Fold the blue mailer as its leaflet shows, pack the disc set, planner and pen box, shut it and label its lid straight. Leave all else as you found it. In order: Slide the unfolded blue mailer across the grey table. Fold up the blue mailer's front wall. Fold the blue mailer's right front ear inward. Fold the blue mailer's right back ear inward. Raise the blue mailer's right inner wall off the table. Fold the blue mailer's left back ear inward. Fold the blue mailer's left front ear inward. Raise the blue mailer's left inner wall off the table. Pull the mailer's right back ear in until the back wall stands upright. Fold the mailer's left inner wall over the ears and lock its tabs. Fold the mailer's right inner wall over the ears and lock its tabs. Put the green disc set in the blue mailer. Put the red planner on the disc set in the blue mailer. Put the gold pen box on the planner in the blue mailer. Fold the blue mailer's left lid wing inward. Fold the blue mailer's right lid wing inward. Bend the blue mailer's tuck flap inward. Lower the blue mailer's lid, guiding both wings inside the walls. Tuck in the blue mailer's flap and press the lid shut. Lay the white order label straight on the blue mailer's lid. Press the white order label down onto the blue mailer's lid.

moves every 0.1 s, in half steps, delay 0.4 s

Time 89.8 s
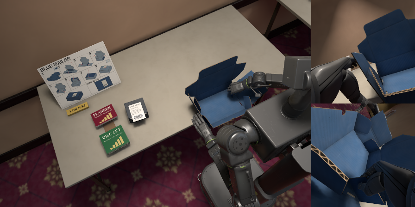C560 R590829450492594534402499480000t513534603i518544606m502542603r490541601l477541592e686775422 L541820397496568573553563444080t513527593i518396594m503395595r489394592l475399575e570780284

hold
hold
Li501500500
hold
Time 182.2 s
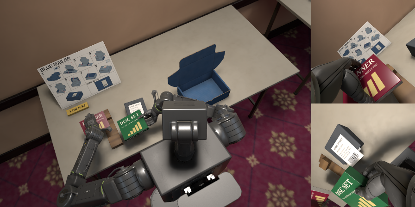C560 R457802396408522469520598507018t514522605i520552605m504552605r491552602l477552592e565784390 L394804393487596525544528415080t513514602i518407602m504407604r490407601l476414587e397761288

Ri500480492l501499499 B484433499
B483433499
Ri498478491m500492497r500496499 B484434499
Ri494477489m500493497l500499500 B485437500
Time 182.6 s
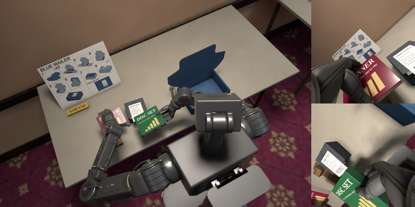C560 R485801403407521469520598507018t514522604i517552605m504552605r490552602l477551592e596784397 L422804400487596525544528415080t513514602i517407602m503407604r490408601l476414587e428761295

Ri495478490 B486441500
Ri499480491 B487446500
B488453499
B490462499
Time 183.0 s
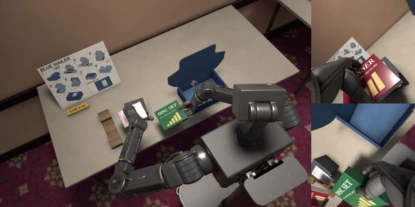C560 R510801409407521469520598507018t514521605i522551605m505552605r490553602l478553591e617784402 L447803406487596525544528415080t513514602i517407602m503408604r490408601l476414587e449761300

B493471500
B496480500
B498490500
hold
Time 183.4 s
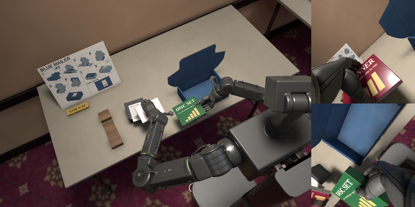C560 R534801415407521469520598507018t513522605i519552605m505553605r490553602l477553592e640784407 L471803412487596525544528414080t513514602i517407602m503408604r490408601l476414587e473761306

hold
hold
hold
hold
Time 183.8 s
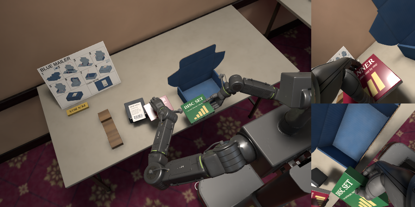C560 R544801417407521469520598507018t513522605i519552605m505553605r490553602l477553592e650784410 L480803414487596525544528414080t513514602i517407602m503408604r490408601l476414587e482761309

L504496500
hold
hold
hold
